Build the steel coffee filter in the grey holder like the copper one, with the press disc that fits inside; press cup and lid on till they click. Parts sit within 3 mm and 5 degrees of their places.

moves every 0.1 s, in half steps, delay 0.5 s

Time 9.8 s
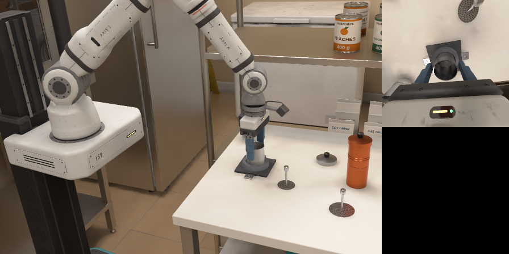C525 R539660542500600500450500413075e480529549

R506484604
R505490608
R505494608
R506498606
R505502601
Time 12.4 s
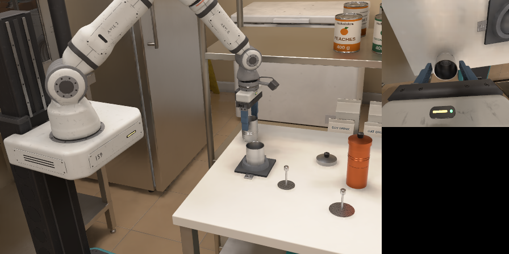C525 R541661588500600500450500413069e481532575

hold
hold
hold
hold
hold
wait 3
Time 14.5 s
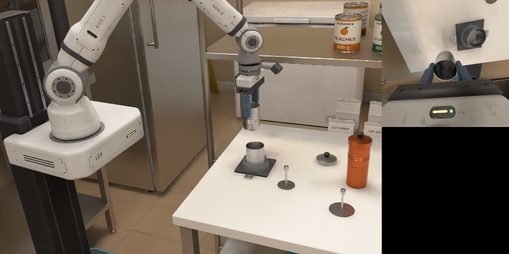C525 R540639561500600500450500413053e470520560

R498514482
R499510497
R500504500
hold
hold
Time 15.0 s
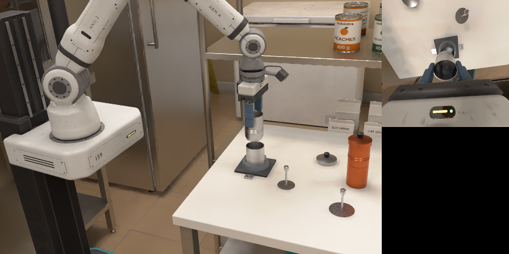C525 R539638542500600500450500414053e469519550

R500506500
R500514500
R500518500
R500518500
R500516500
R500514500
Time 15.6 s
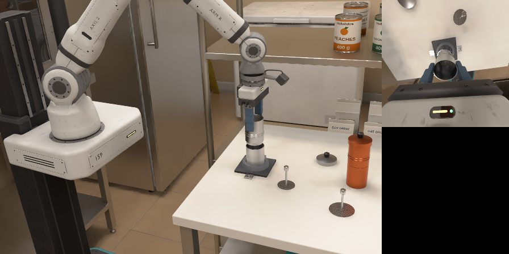C525 R539640542500600500450500413053e469520550

hold
hold
R499512502
R499520502
R499526502
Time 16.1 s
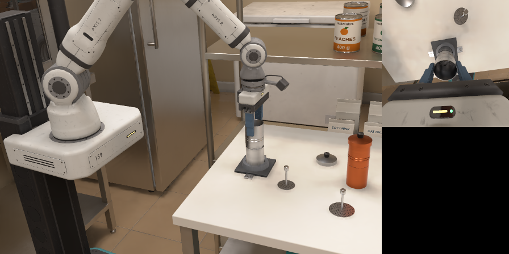C525 R539644542500600500450500413053e472521550

R500532500
R498534499
R497528501
R497514501
R497506501
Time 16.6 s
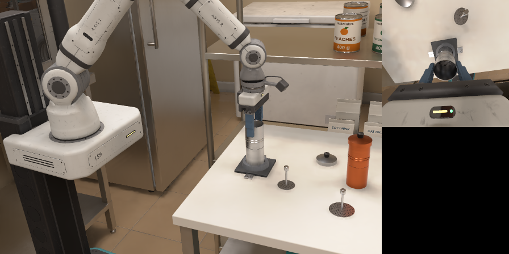C525 R539644542501600499450500414053e472522550

R497504501
hold
hold
R497504501501500503514
hold
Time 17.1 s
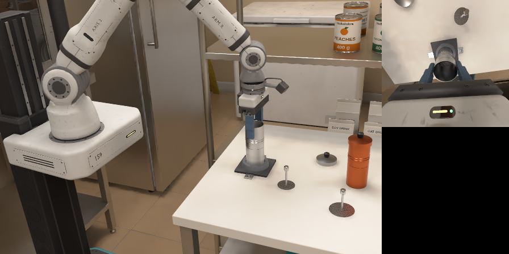C525 R539645542501600500450500414052e472522550

hold
hold
hold
hold
R500486500
R500468500
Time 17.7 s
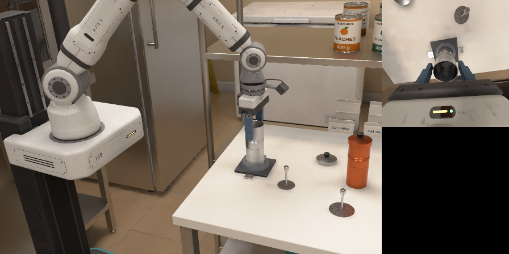C525 R539646542500600500450500414066e473522550

R501442498
R505428493
R517434474
R531458454500500500485
R546492434
R554520424
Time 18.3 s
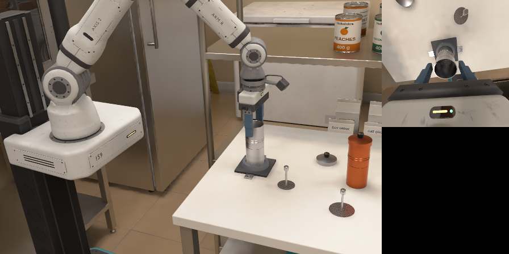C525 R539640542500600500450500414066e470520550

R554542424
R553554427
R544566439
R534576452
R519574471
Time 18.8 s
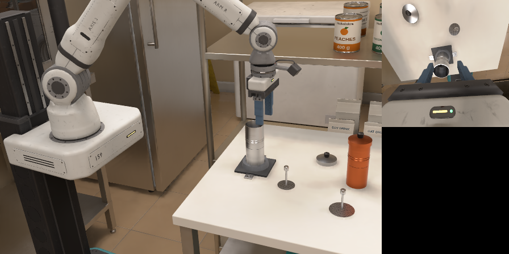C525 R547632530500600500450500414052e472522545

R509562486
R504540495
R503522499
R500510500
hold
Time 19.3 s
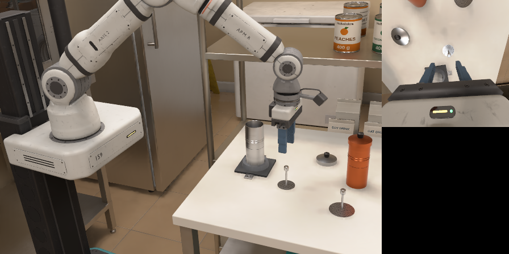C525 R557649516499600500450500414051e484537536

hold
hold
R495506496
R490514492500500500475
R488524492
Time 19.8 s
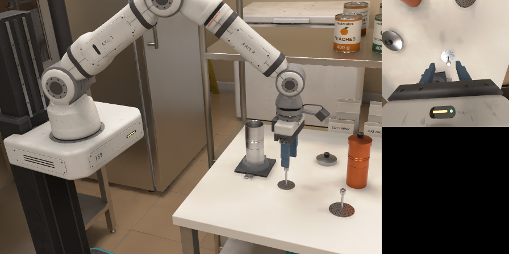C525 R558655515500600500450500414051e486541535

R492528493
R495524496
R498516499
R499508502
hold
R500500500
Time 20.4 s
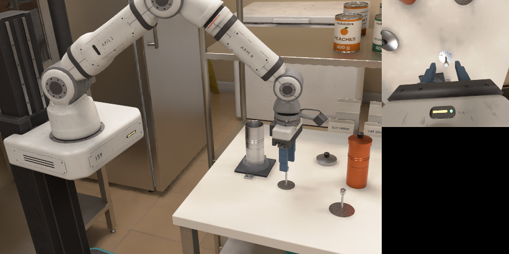C525 R556659514500600500450500414039e487542534

R500498500500500500473
hold
hold
R500500500
hold
hold
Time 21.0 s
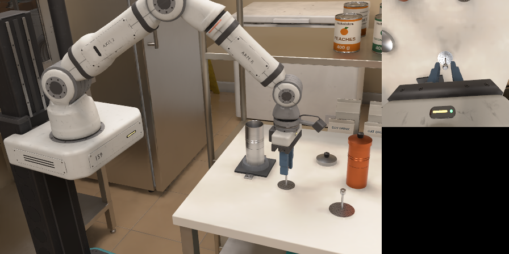C525 R556662514500600500450500414026e488543534

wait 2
R498486499
R498468499
R499438502
R496414505
R494398511
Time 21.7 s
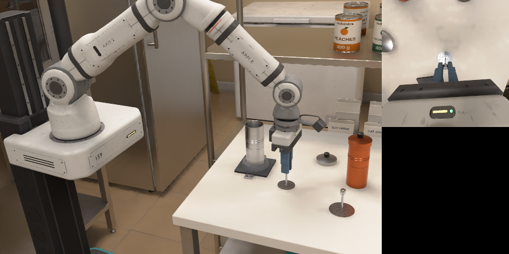C525 R556662514500600500450500414011e488543534

R488394517
R482398528
R475406540
R465422558
R458438572
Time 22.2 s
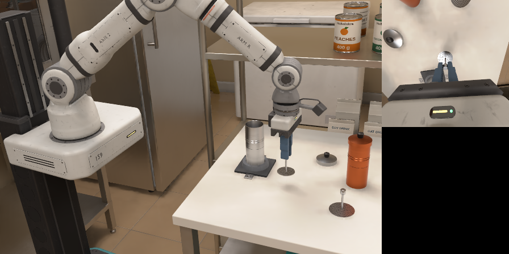C525 R555645514500600500450500414011e482534536

R450458582
R450474584
R456492572
R468502555
R481512529
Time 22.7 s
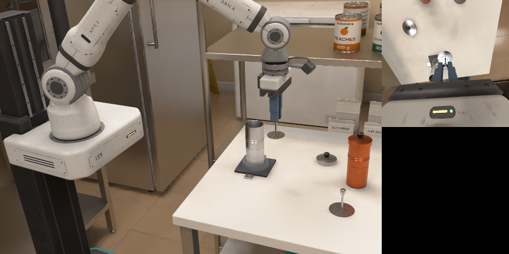C525 R548624526500600500450500414011e469520544

R494516513
hold
hold
hold
R498508499
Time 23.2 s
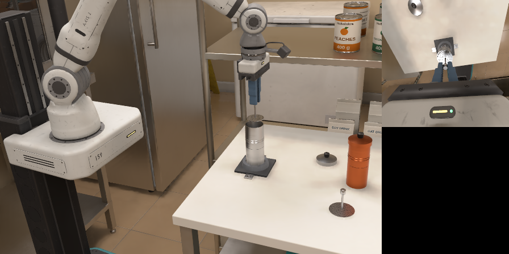C525 R538622542500600500450500414011e461513551

R500516500
R500518500
R500518500
R498528499
R500542500
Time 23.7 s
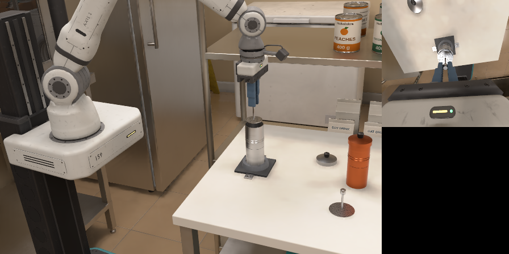C525 R539623542500600500450500414011e461514551

R500556500
R500560500
R500550500
R500538500
R500526500
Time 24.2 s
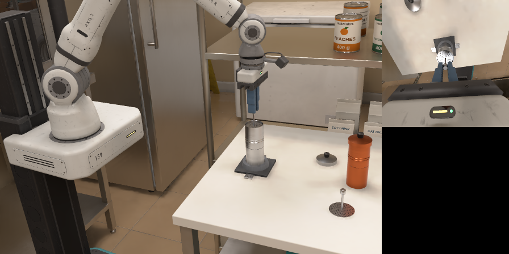C525 R538630542500600500450500414011e465516551

R500516500
R500506500
hold
hold
R500502500500500500510
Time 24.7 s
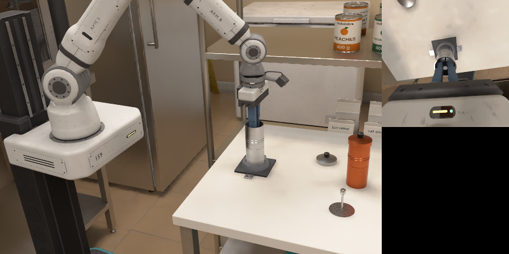C525 R539642542500600500450500414011e470520550

hold
hold
hold
hold
hold
R500482500
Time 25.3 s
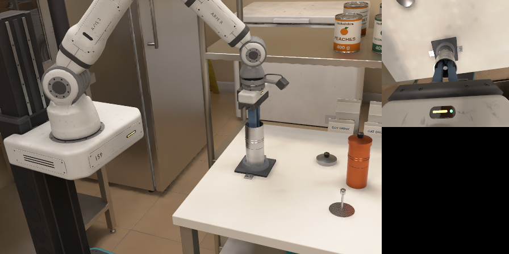C525 R539643542500600500450500414018e471521550

R500462500
R508432501
R523418500
R557438501
R586474502500500500539
R604516505
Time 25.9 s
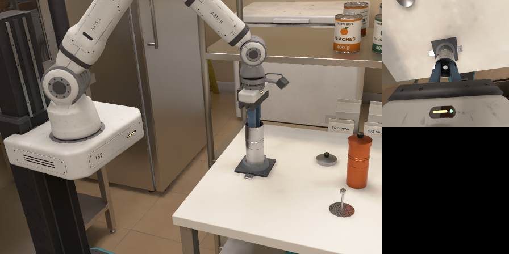C525 R539640542500600500450500414021e469519550

R609538504
R607550503
R607556503
R605560503
R601566501
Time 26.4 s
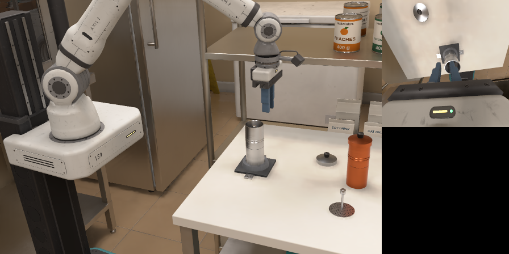C525 R554629543500600500450500414029e474523551

R592574503
R580584502
R554584502
R532576500
R515554501
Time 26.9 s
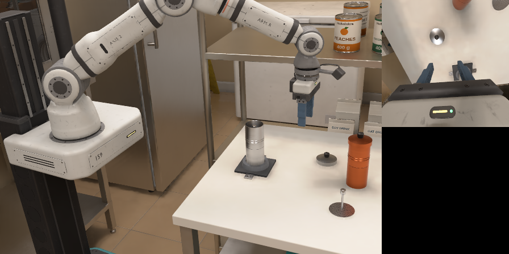C525 R583644543499600500450500414060e495550551

R506532500
R502514501
hold
hold
hold
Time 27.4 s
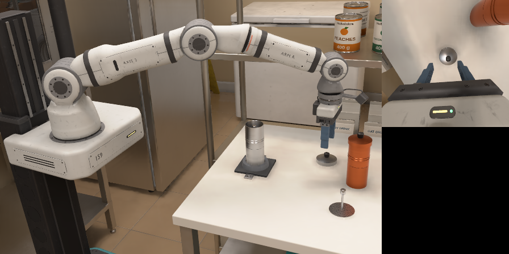C525 R593661544499600500450500414060e505577551

R496504494
R493512491500500500469
R491520488
R493524491
R496522494
R497514497
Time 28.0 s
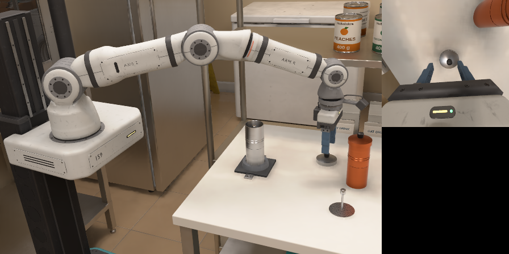C525 R593664544500600500450500414060e505578551

R499506497
hold
R500500500
R500500500500500500471
hold
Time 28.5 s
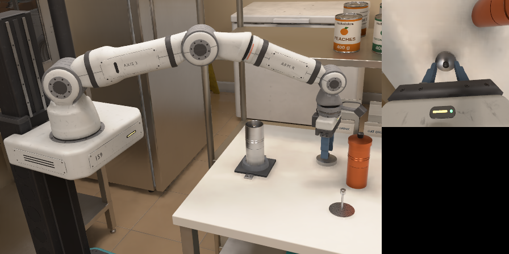C525 R592668542500600500450500414034e505578549

hold
hold
hold
hold
hold
hold
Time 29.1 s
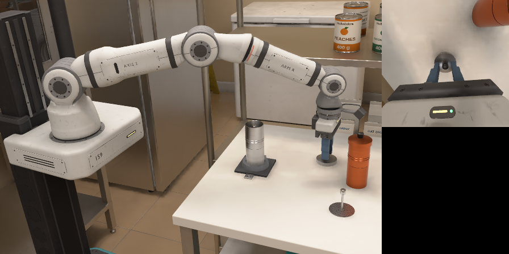C525 R592669541500600500450500414016e505579549

R499484502
R499464502
R496432501
R487410500
R477394500
R461394501
R445404500
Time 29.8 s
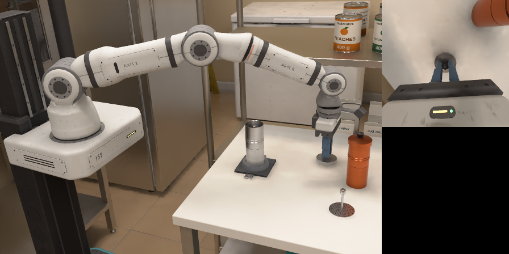C525 R592664542500600500450500414014e504576549

R428416500
R409436500
R398452502
R391466502
R391474502
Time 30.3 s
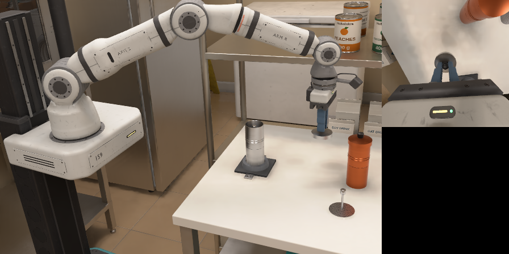C525 R585642542500600500450500414014e496553550

R389480502
R394484501
R408492502
R430502501
R460512501
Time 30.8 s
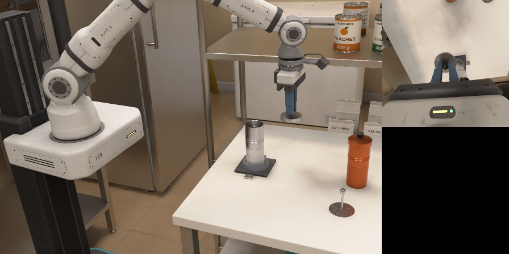C525 R560630542501600500450500414014e478527550

R483514500
R498512499
hold
R500500500
hold
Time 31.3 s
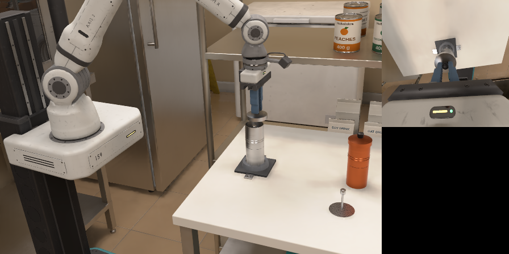C525 R539629542500600500450500414014e464515551

hold
R500506500
R500512500
R500514500
R500512500
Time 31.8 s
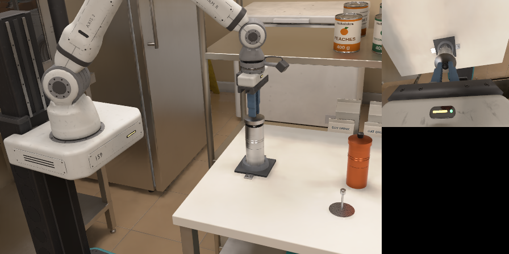C525 R538630542500600500450500414014e465516551

R500510500
R500508500
R500506500
hold
hold
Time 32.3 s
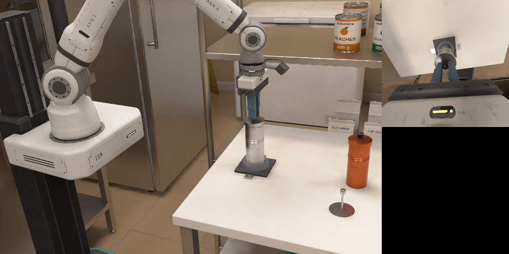C525 R539633542500600500450500414014e466517551

hold
R500504500
R500512500
R498520499
R498528499
R500538500
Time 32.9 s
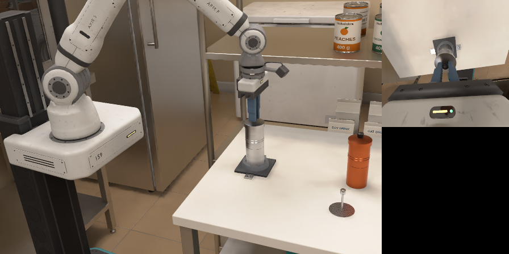C525 R539634542500600500450500414014e467517550

R500548500
R500544500
R500542500
R500524500
R500506500
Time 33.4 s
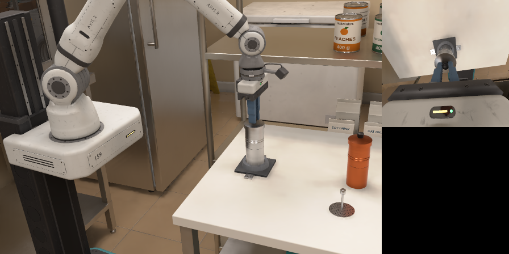C525 R539636542501600500450500414015e468518550

R499492502
R497484501
R497482501
hold
hold
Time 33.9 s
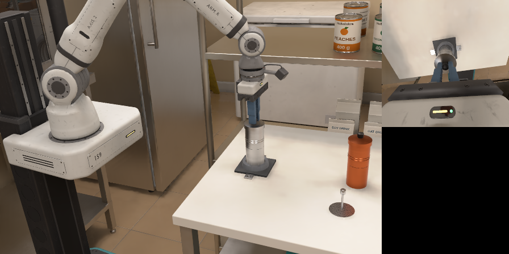C525 R539636542501600500450500414014e467518550

hold
R498502499
R498506499
R500510500
R500510500
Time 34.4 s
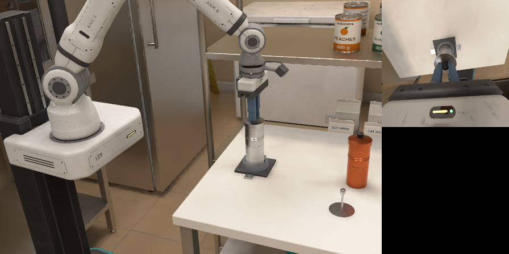C525 R539634542500600500450500414014e466517551

hold
R497500501500500500514
hold
hold
R500500500
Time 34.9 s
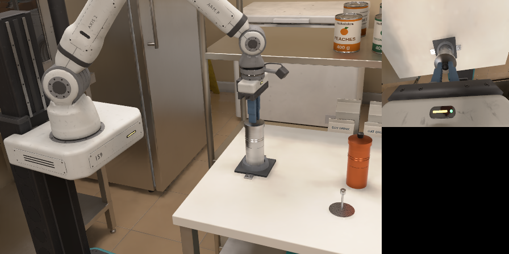C525 R539636542500600500450500414014e467518550

R502498501500500500532
R500486500
R500468500
R498442499
R498424499
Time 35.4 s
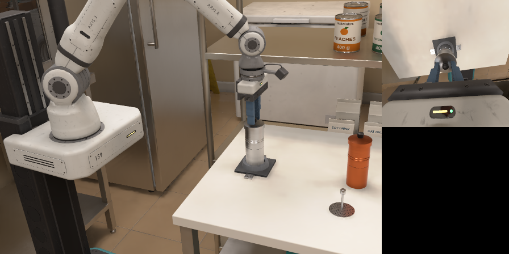C525 R538636542500600500450500414028e467518550

R500420500
R500432500
R500454500
R500472500
R500488500
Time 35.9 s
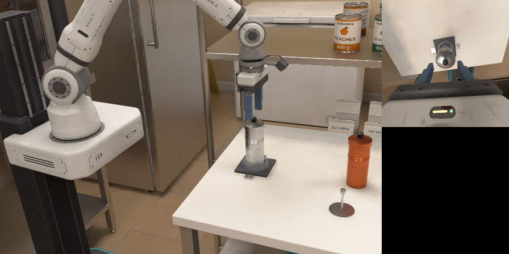C525 R538625542500600500450500414060e462514551

hold
hold
hold
hold
hold
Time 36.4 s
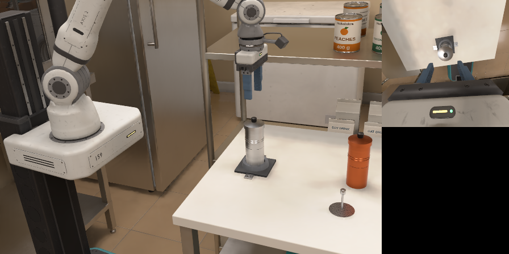C525 R539614542500600500450500414060e457511551

hold
hold
hold
hold
hold
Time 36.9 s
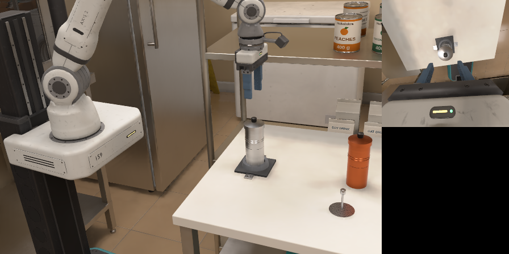C525 R539614542500600500450500414060e457511551

hold
hold
hold
hold
hold
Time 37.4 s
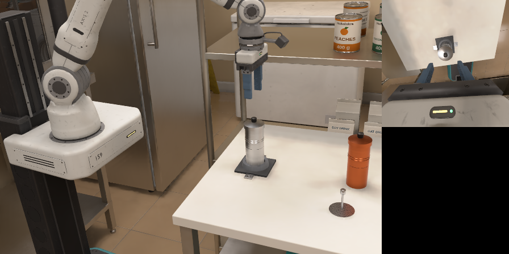C525 R539615542500600500450500414060e457511551

done
